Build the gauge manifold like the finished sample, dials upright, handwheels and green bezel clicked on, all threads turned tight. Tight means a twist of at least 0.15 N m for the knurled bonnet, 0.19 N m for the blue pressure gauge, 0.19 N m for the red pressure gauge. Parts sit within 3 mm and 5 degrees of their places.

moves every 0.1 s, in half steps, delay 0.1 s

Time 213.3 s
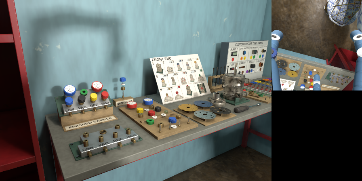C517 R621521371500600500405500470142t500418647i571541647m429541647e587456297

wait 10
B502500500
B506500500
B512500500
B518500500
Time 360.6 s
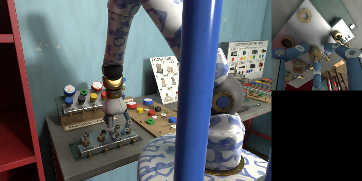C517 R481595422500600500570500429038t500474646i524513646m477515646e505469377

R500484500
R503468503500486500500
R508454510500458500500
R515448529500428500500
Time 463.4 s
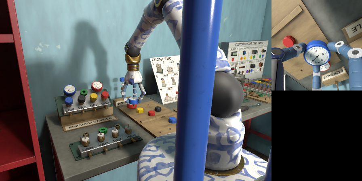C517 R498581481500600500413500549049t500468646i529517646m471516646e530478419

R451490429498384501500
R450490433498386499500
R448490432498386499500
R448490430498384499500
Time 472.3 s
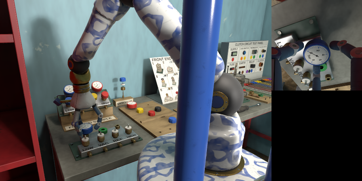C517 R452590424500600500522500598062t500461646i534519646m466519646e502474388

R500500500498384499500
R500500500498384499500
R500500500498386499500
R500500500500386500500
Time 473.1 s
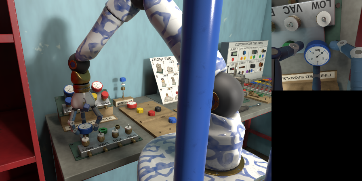C517 R452589424500600500400500505062t500461646i534519646m466519646e509475400

R500500500500384500500
R500500500500384500500
R501500498498386499500
R500500500498386499500
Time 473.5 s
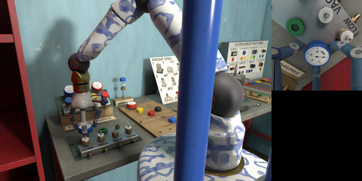C517 R452590424500600500432500427062t500461646i534519646m466519646e513476407

R500498500499386502500
R500500500499386502500
R500500500500386500500
R500500500500386500500
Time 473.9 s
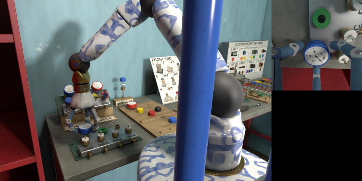C517 R452589424500600500512500401062t500461646i534519646m466519646e517479413

R500500500500386500500
R501500498500384500500
R500500500500390500500
R500500500500398500500
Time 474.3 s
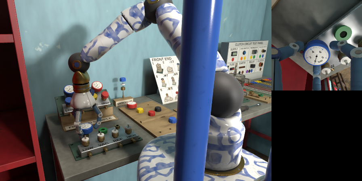C517 R452589424500600500583500444062t500461646i534519646m466519646e521484420

R500500500498426499500
R500500500498466499500
hold
hold
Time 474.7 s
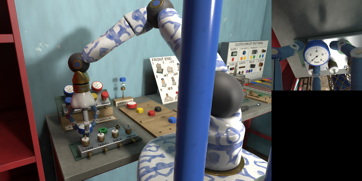C517 R452590424500600500599500485062t500461646i534519646m466519646e523487425

Rt500502500i498499500m502499500
Rt500504500i496498500m504498500
Ri496498500
Rt500504500i496498500m504498500
Rt500504500i496498500m504498500
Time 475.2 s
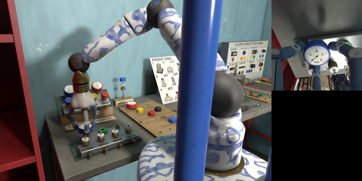C517 R452590424500600500599500485054t500465646i530517647m470517646e523487425

Rt500499500i499500500m500501500
Rt500508498i489493496m511494496
Rt500517494i478487490m522487490
R500500500500506500500t500524491i470483485m529483485
R500498500502540501500
R500498500502576501500m528484486
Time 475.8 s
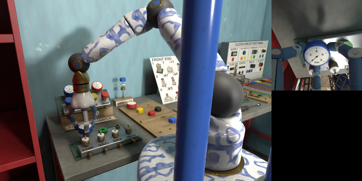C517 R452590424500600500598500479049t500468646i529516646m472516646e523487425

R500498500500598500500
R500498500500610500500
R500498500500614500500
R502498501500614500500
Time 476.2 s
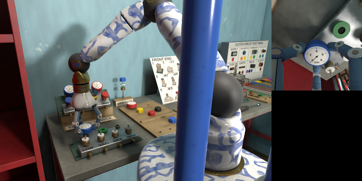C517 R452590424500600500558500418049t500467646i528516646m472516645e520483419

R502498501500616500500
R502498501501616498500
R502498501501614498500
R502498501500614500500
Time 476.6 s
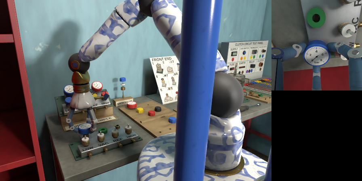C517 R452590424500600500475500403049t500468646i528516646m472516645e516479412

R502498499500614500500
R502498499501614498500
R502500501501616498500
R502500501500614500500
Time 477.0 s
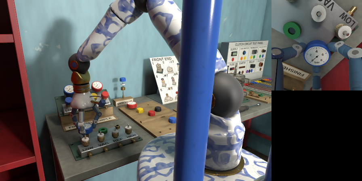C517 R452590424500600500410500456049t500468646i528516646m472516645e512476405

R502498501502614501500
R502500499502616499500
R502500499501614498500
R502500501500614500500
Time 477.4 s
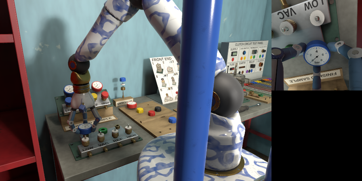C517 R452590424500600500408500540049t500468646i528516646m472516646e508475399

R502500501500614500500
R502500501502614501500
R502500501502614501500
R502500501500614500500
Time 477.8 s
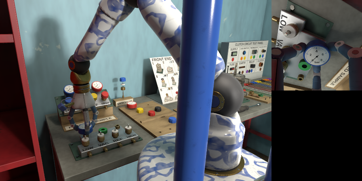C517 R452590424500600500471500596049t500468646i529516646m472516645e505474393

R502500501501614498500i470485485
R502500501502616499500
R502500501502614501500
R504500501502614501500
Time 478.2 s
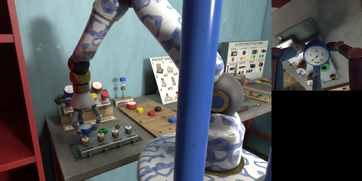C517 R452590424500600500554500584049t500468646i529516646m472516646e501475387

R504498501502614501500
R504498501502614499500
R502500501501604498500
R501498502500592500500i470486486m527484487
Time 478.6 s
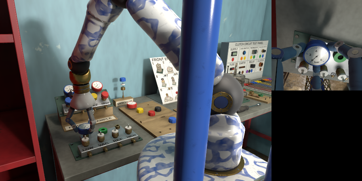C517 R452590424500600500599500515049t500467646i528516646m472516645e497476381

R503498503502556501500
hold
hold
hold
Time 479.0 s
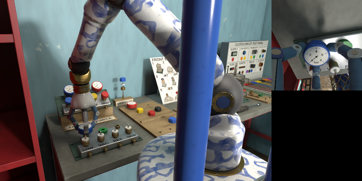C517 R452590424499600500598501480049t500467646i527516646m471515646e495477378

Rt500512497i485492495m516492495
Rt500501500i500499500m501500500
Rt500499500i501500500m499500500
R502500501t500499500i501501500m499501500
Rt500499500i501501500m499501500
Rt500498500i502502500
Rt500498499m498502499
Rt500498499i502501500
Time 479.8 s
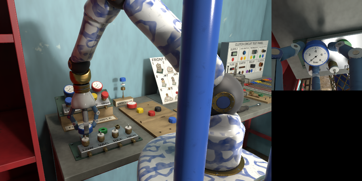C517 R452590424500600500598500481056t500463647i530518647m467516646e495477378

Rt500500499i502501500m499501500
Rt500500501i502501500m500501501
R500498500500480500500t500499501i502501500m500502501
R500498500498442499500
R500498500498410499500
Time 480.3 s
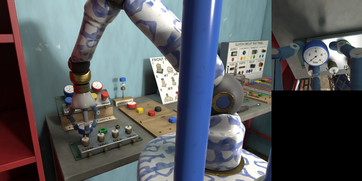C517 R452590424500600500599500487060t500462646i532519647m466518646e495477378

R500500500498394499500i501500500
R501500498498388499500
R500498500500386500500
R500500500500384500500
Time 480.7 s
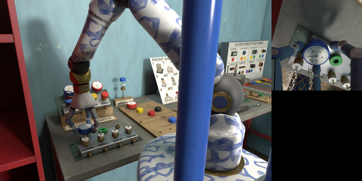C517 R452590424500600500582500558061t500461647i533520647m466519647e499475384

R500500500498386499500
R500500500498388499500
R500498500498386499500
R500498500498384499500
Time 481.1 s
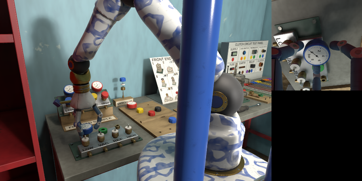C517 R452590424500600500510500600061t500461647i533519647m466519647e503474390

R500500500498384499500
R502500501498386499500
R500500500498388499500
R500500500500386500500
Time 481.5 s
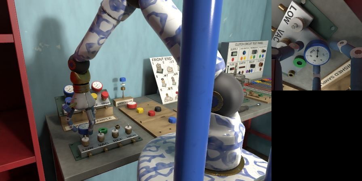C517 R452590424500600500430500572061t500461647i533519647m466519647e506474396

R500500500500386500500
R500500500498386499500
R500500500498386499500
R500500500498388499500
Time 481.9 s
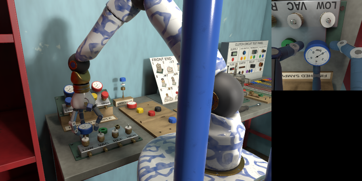C517 R452590424500600500400500493061t500461647i533519647m466519647e510475402

R501500498498386499500
R500500500500384500500
R500500500499386502500
R500498500500386500500
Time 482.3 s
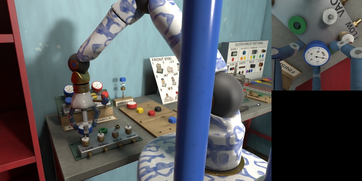C517 R452590424500600500440500420061t500461647i533519647m466519647e514477408

R500500500500386500500
R500500500498388499500
R500500500498386499500
R500500500499390502500
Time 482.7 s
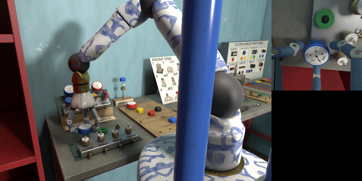C517 R452590424500600500521500402061t500461647i533519647m466519647e518480415

R501500498499398502500
R500500500500426500500
R500500500500464500500
hold
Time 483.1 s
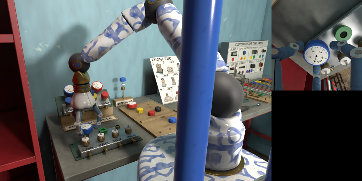C517 R452590424500600500581500441061t500461647i533519647m466519647e521484421

hold
hold
Rt500505500i496497500m504498500
hold
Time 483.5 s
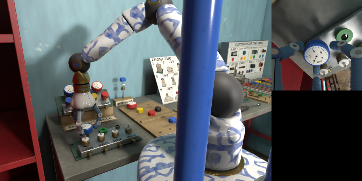C517 R452590424500600500583500444061t500461647i533519647m467519647e521484421

Rt500505500i496497500m504498500
Rt500501500i496498500m504498500
Rt500499500i499500500m504498500
Rt500509498i489494497m510494497
Rt500519494i478488491m521488491
Rt500526489i470483484m529483484
R500500500500520500500t500525490
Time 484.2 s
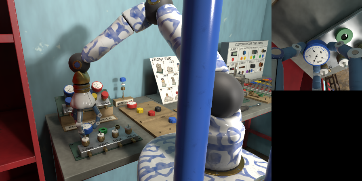C517 R452590424500600500583500444050t500467647i529516647m471516646e521484421

R500498500500558500500t500524490
R502498501500588500500
R502498501501602498500
R502498501501610498500
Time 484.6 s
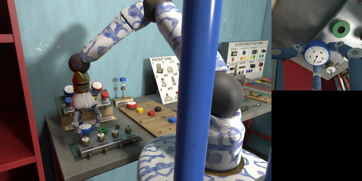C517 R452590424500600500556500417049t500468646i528516646m472516646e519482418

R502498501500612500500
R502498501500612500500
R502500501500610500500
R502498499501610498500
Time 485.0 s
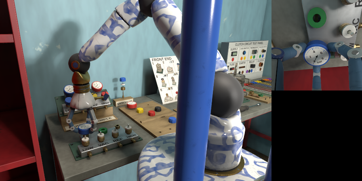C517 R452590424500600500476500403049t500468646i528516646m472516646e516479412

R502498499501610498500
R502500501502612501500
R502500501502612501500
R502500501500612500500
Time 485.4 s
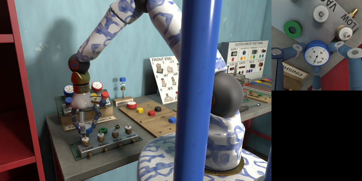C517 R452590424500600500412500452049t500468646i528516646m472517646e512476405

R502498501500612500500
R502500501501612498500
R502500501501610498500
R502500501500610500500
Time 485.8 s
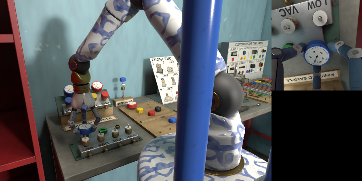C517 R452590424500600500406500533049t500468646i529516646m472517646e508475399

R502500501502612501500
R502500501502612499500
R502500501501610498500
R502500501500610500500
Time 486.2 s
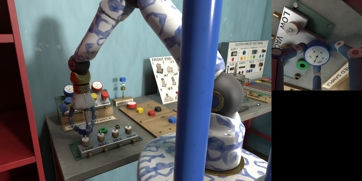C517 R452590424500600500462500592049t500468646i529516646m473517646e505474393

R502500501502610501500
R502498501502612499500
R502500501502612499500
R502500501502610501500
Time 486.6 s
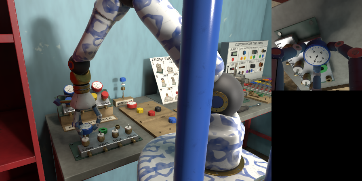C517 R452590424500600500543500590049t500468646i529516646m472517646e501475387

R504498501502610501500
R503498503500612500500
R503500503501612498500
R502498501502600499500
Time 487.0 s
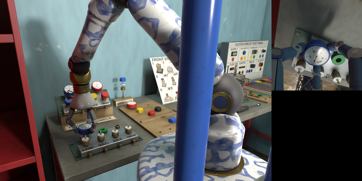C517 R452590424499600500596501528049t500467646i528515646m472516646e497476382

R502498501502582499500
R503498503502562501500
R503498503500546500500
R503498503500532500500
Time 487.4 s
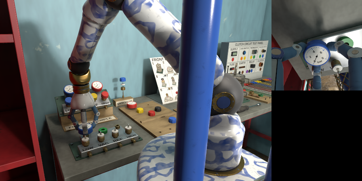C517 R452590424499600500594500466049t500467646i529515646m473517646e494477377

R503498503501522498500i470486485m526482486
R503498503501514498500
R503498503501510498500
hold
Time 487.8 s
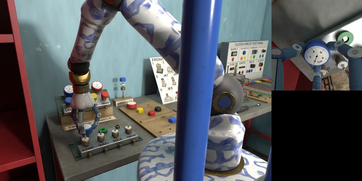C517 R452590424500600500587500450049t500468646i529515646m473517646e493478375

R503498503500504500500
Rt500523491i469487485m526480486
hold
hold
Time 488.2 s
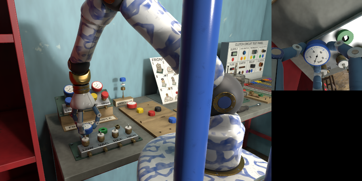C517 R452590424500600500585500448049t500467646i530515646m473517646e493478375

Rt500512496i483493494m513489494
Rt500501500i499500500m501500500
Rt500499500i501500500m499500500
Rt500499500i501501500m499500500
Rt500498500i502501500m500500499
Rt500498500i503501500m500501500
Rt500493500i506504500m494503500
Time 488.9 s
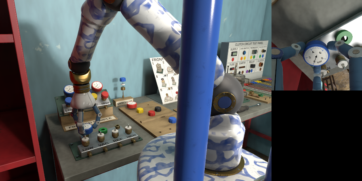C517 R452590424500600500585500447055t500465646i531515646m470519646e493478375

Ri505505500m493503500
hold
Rm497501500
R500496500
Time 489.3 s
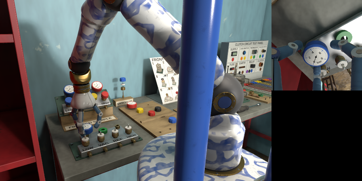C517 R452590424500600500585500447068t500458646i536520646m464522646e493478375

R500486500i500501500m500499500
R503474503500484500500
R508464510500458500500
R514460526500430500500
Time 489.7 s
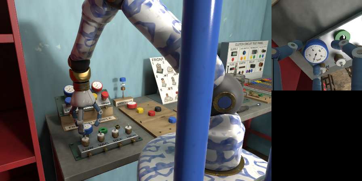C517 R452587424500600500587500452069t500458646i536521646m463521646e495477375

R523462544498404499500
R531470556499392498500
R535478563500388500500
R534488565498388499500
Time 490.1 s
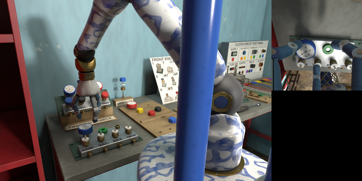C517 R457579433500600500599500515069t500458646i536521646m463521646e502473382

R534492565498388499500
R536496566498388499500
R536498566500388500500
R534502565500388500500
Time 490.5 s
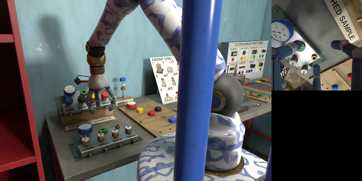C517 R464577447500600500554500584069t500458646i536521646m463521646e508473394

R534504565498388499500
R536506566498388499500
R536506566500388500500
R536508566500386500500
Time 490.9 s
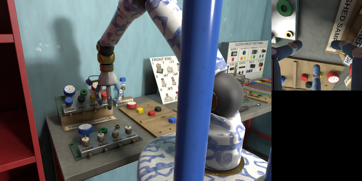C517 R472578462500600500473500596069t500458646i536521646m463521646e514475406

R534510565498388499500
R534512565498386499500
R537512564500386500500
R537512564499388502500
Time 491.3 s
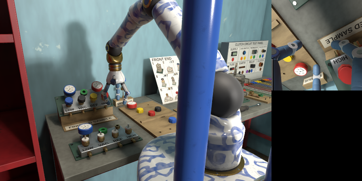C517 R480580476501600499410501543069t500458646i536521646m463521646e521481418

R534514565499388502500
R532516565500388500500
R535516563500388500500
R533518561500388500500
